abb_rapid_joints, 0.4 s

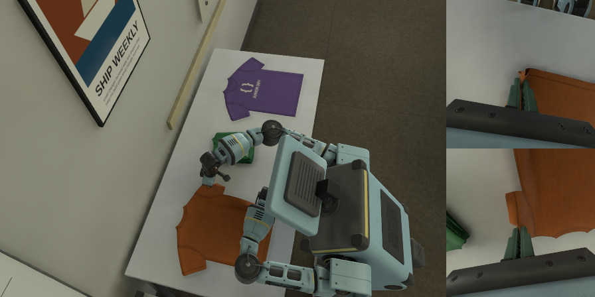R joints 138 20 -95 65 -85 88 -131, 672 -140 101, 13 1 -99, 6 100 1, 4. L joints 132 7 -90 111 94 -82 99, 381 -67 43, 0 -13 -99, 8 99 -13, 5. Torso joints 246. Base. Camera 302 623 1638, 19 -52 -83, -98 -19 -10
T_ROB_R: MoveAbsJ [138.3,19.9,-95.4,65.3,-84.6,87.7,-131.4], vmax, fine, tool0;
T_ROB_R: g_MoveTo 3.6;
T_ROB_L: MoveAbsJ [132.0,7.4,-89.9,110.9,93.7,-81.5,99.0], vmax, fine, tool0;
T_ROB_L: g_MoveTo 4.8;
Set_torso [246.1];
Set_base [0.0,0.0,0.0];

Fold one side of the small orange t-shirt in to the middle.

T_ROB_R: MoveAbsJ [139.9,15.4,-94.6,64.2,-85.7,87.1,-127.7], vmax, fine, tool0;
T_ROB_R: g_MoveTo 4.7;
T_ROB_L: MoveAbsJ [131.4,11.7,-88.4,114.1,93.9,-80.3,98.0], vmax, fine, tool0;
T_ROB_L: g_MoveTo 6.4;
Set_base [-0.1,-0.2,0.0];
